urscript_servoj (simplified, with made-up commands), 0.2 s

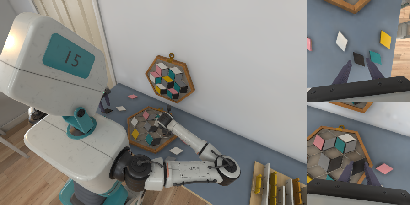R joints 77 63 -82 137 -119 83 69, 416 -220 58, 41 3 -91, 8 -100 0, 43. L joints 94 62 -98 117 -90 85 -31, 399 274 46, 0 0 -100, -100 -8 0, 58. Torso joints 317. Base. Camera -75 -358 834, 62 31 -72, 45 -89 0
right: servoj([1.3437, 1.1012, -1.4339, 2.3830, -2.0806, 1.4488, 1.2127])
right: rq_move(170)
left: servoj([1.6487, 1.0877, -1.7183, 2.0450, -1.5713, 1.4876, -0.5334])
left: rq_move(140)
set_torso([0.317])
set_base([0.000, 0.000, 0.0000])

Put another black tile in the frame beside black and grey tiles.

right: servoj([1.3407, 1.1013, -1.4353, 2.3808, -2.0850, 1.4461, 1.2121])
right: rq_move(189)
left: servoj([1.6417, 1.0874, -1.7211, 2.0449, -1.5788, 1.4809, -0.5328])
